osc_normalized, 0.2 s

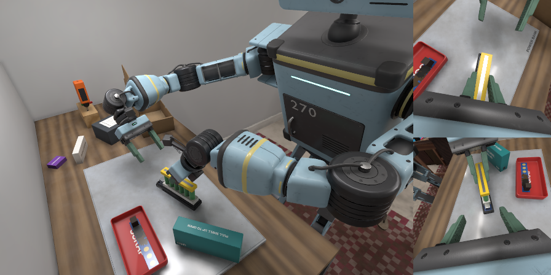R 558 -300 124, -20 68 -70, 96 29 0, 76. L 535 -169 98, 17 -55 -82, -96 -28 -1, 24. Base. Camera 736 298 591, -46 -68 -57, -81 58 -3

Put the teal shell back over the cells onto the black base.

[0.000, 0.000, 0.000, 0.000, 0.000, 0.000, -0.39, 0.000, 0.000, -0.029, 0.000, 0.000, 0.000, 0.74, 0.000, 0.000, 0.000]
